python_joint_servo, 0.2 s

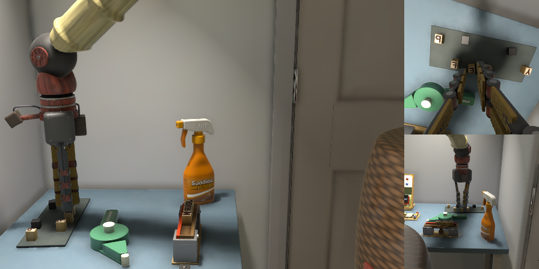R joints 29 37 49 42 0 52 146, 655 -349 56, -1 0 -100, 9 -100 0, 20. Torso joints 127. Base. Camera 542 492 381, -18 -95 -24, -98 19 -1
arm.servo_j([0.509, 0.650, 0.853, 0.732, -0.004, 0.906, 2.540])
arm.gripper.move(0.020)
torso.move(0.127)
base.move(0.000, 0.000, 0.000)

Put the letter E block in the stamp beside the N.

arm.servo_j([0.509, 0.638, 0.845, 0.743, -0.005, 0.915, 2.288])
arm.gripper.move(0.030)
